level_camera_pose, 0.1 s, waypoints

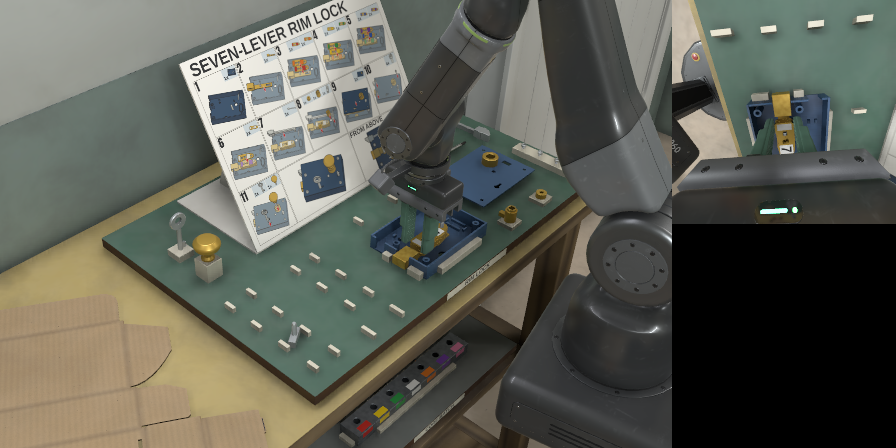R 140 822 1037, 0 100 1, -73 0 69, 27. Base. Camera 1694, 1 61 79, 100 -2 0
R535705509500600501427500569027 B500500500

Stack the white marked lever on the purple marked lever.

R535705509501600500428501569034
